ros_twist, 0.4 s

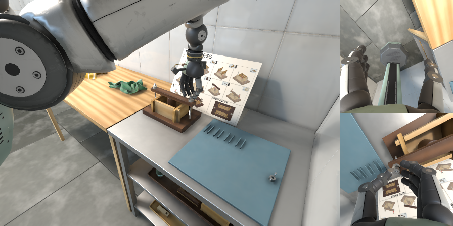R 406 -602 159, 1 -1 -100, 95 30 0, 21, tips 0 -20 146, 23 18 146, 0 18 147, -23 18 146. L 486 -12 189, 0 0 -100, 0 -100 0, 126, tips 0 76 145, 23 -74 147, 0 -74 147, -23 -74 147. Base. Camera -195 -368 483, 81 -19 -55, -22 -97 0

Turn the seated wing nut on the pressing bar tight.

right_twist: {linear: {x: -0.002, y: -0.001, z: 0.025}, angular: {x: 0.00, y: 0.01, z: 0.32}}
right_gripper: {position: 0.022}
right_thumb: {thumb_x: 0.000, thumb_y: -0.008, thumb_z: 0.001}
right_index: {index_x: 0.000, index_y: 0.006, index_z: 0.001}
right_middle: {middle_x: 0.000, middle_y: 0.008, middle_z: 0.001}
right_ring: {ring_x: 0.000, ring_y: 0.006, ring_z: 0.001}
left_twist: {linear: {x: 0.000, y: 0.000, z: 0.000}, angular: {x: 0.00, y: 0.00, z: 0.00}}
left_gripper: {position: 0.126}
left_thumb: {thumb_x: 0.000, thumb_y: 0.000, thumb_z: 0.000}
left_index: {index_x: 0.000, index_y: 0.000, index_z: 0.000}
left_middle: {middle_x: 0.000, middle_y: 0.000, middle_z: 0.000}
left_ring: {ring_x: 0.000, ring_y: 0.000, ring_z: 0.000}
cmd_vel: {linear: {x: 0.000, y: 0.000}, angular: {z: 0.000}}
